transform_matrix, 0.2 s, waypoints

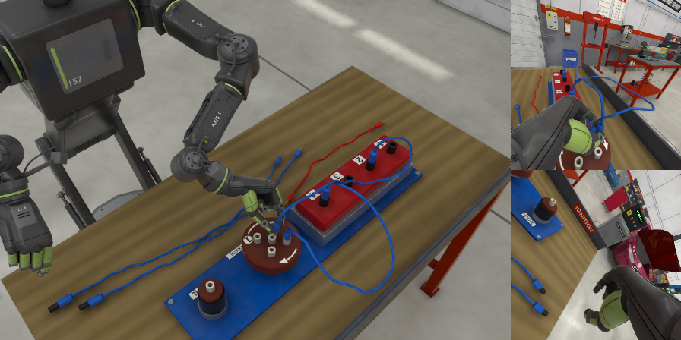R 433 -334 222, 0 -34 -94, 100 2 -1, 19, tips 15 23 124, 15 71 125, 7 43 74, -10 40 66, -21 39 59. L 661 86 193, 72 -7 -69, -14 -99 -4, 1, tips 16 -36 124, 15 -60 126, 7 -45 62, -10 -43 56, -22 -42 51. Base. Camera 1041 -313 1004, -49 44 -76, 67 75 0
right matrix: -0.020 1.000 -0.003 0.433 0.939 0.018 -0.343 -0.334 -0.343 -0.010 -0.939 0.222; gripper: 0.019; thumb: 0.015 0.023 0.124; index: 0.015 0.071 0.125; middle: 0.007 0.043 0.074; ring: -0.010 0.040 0.066; little: -0.021 0.039 0.059
left matrix: 0.681 -0.143 0.718 0.661 -0.131 -0.989 -0.073 0.086 0.720 -0.044 -0.692 0.193; gripper: 0.001; thumb: 0.016 -0.036 0.124; index: 0.015 -0.060 0.126; middle: 0.007 -0.045 0.062; ring: -0.010 -0.043 0.056; little: -0.022 -0.042 0.051
base: 0.000 0.000 0.000

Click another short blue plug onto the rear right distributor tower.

right matrix: -0.018 1.000 -0.008 0.433 0.941 0.015 -0.337 -0.333 -0.337 -0.014 -0.942 0.222; thumb: 0.016 0.022 0.124; middle: 0.006 0.043 0.074; ring: -0.010 0.040 0.065; little: -0.021 0.039 0.060
left matrix: 0.672 -0.143 0.726 0.665 -0.126 -0.989 -0.078 0.075 0.729 -0.039 -0.683 0.168; thumb: 0.018 -0.065 0.111; index: 0.021 -0.029 0.110; middle: 0.007 -0.045 0.063
